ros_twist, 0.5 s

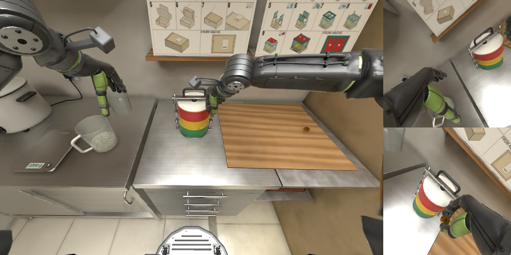R 515 -73 209, -1 0 -100, 99 16 -1, 18, tips 16 30 125, 23 63 125, 7 64 126, -10 42 56, -22 42 51. L 433 231 317, 0 0 -100, -100 0 0, 96, tips 15 12 123, 21 -106 124, 4 -106 125, -13 -107 122, -28 -104 102. Base. Head 0 46. Camera 104 7 541, 70 0 -72, 0 -100 0

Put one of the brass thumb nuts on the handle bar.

right_twist: {linear: {x: 0.055, y: 0.190, z: 0.121}, angular: {x: 0.00, y: 0.00, z: 0.11}}
right_gripper: {position: 0.003}
right_thumb: {thumb_x: 0.000, thumb_y: 0.000, thumb_z: 0.000}
right_index: {index_x: 0.000, index_y: 0.000, index_z: 0.000}
right_middle: {middle_x: 0.000, middle_y: 0.000, middle_z: 0.000}
right_ring: {ring_x: 0.000, ring_y: 0.000, ring_z: 0.000}
right_little: {little_x: 0.000, little_y: 0.000, little_z: 0.000}
left_twist: {linear: {x: 0.000, y: 0.000, z: 0.000}, angular: {x: 0.00, y: 0.00, z: 0.00}}
left_gripper: {position: 0.096}
left_thumb: {thumb_x: 0.000, thumb_y: 0.000, thumb_z: 0.000}
left_index: {index_x: 0.000, index_y: 0.000, index_z: 0.000}
left_middle: {middle_x: 0.000, middle_y: 0.000, middle_z: 0.000}
left_ring: {ring_x: 0.000, ring_y: 0.000, ring_z: 0.000}
left_little: {little_x: 0.000, little_y: 0.000, little_z: 0.000}
cmd_vel: {linear: {x: 0.000, y: 0.000}, angular: {z: 0.000}}
head: {pan: 0.00, tilt: 0.00}
